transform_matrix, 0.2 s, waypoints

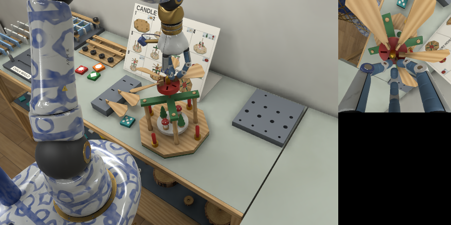R 494 31 268, -6 -2 -100, 100 2 -6, 12, tips 0 -14 146, 12 7 147, -12 6 147. Base. Camera -89 -444 879, 52 46 -72, 60 -80 -8
matrix: -0.025 0.998 -0.059 0.494 0.999 0.024 -0.022 0.031 -0.021 -0.059 -0.998 0.268; gripper: 0.012; thumb: 0.000 -0.014 0.146; index: 0.012 0.007 0.147; middle: -0.012 0.006 0.147
base: 0.000 0.000 0.000

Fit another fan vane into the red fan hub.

matrix: -0.025 0.998 -0.060 0.494 0.999 0.024 -0.023 0.031 -0.021 -0.060 -0.998 0.274; thumb: 0.000 -0.013 0.146; index: 0.012 0.008 0.147; middle: -0.013 0.006 0.147
